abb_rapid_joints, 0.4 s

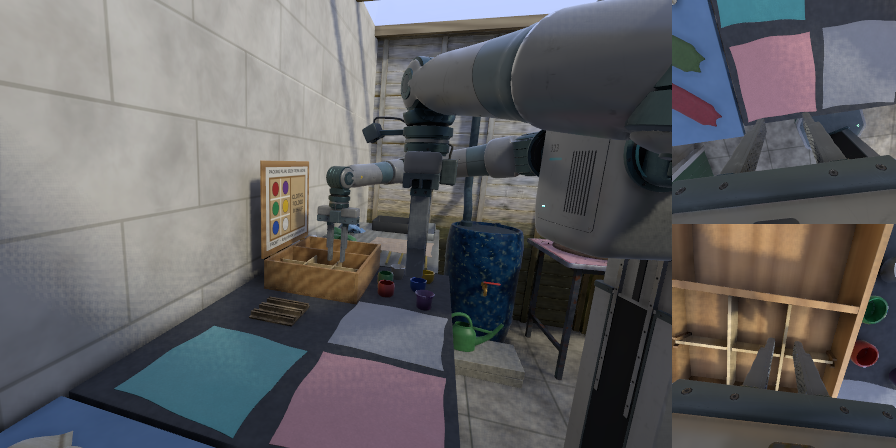R joints 76 51 -84 98 -99 85 -27, 615 -330 95, 1 1 -100, -96 28 0, 30. L joints 92 49 -80 126 -82 98 -118, 482 220 258, 0 0 -100, -27 -96 0, 59. Torso joints 735. Base. Camera 598 725 409, 2 -98 -19, -100 -3 4
T_ROB_R: MoveAbsJ [76.4,51.4,-84.5,98.2,-99.3,85.4,-27.2], vmax, fine, tool0;
T_ROB_R: g_MoveTo 30.1;
T_ROB_L: MoveAbsJ [91.9,48.6,-80.1,126.0,-82.3,98.2,-117.7], vmax, fine, tool0;
T_ROB_L: g_MoveTo 59.2;
Set_torso [734.9];
Set_base [0.0,0.0,0.0];

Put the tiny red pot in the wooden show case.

T_ROB_R: MoveAbsJ [76.5,51.4,-84.2,98.3,-99.1,85.7,-27.2], vmax, fine, tool0;
T_ROB_L: MoveAbsJ [92.1,48.6,-80.0,125.9,-82.0,98.4,-117.6], vmax, fine, tool0;
Set_torso [782.4];
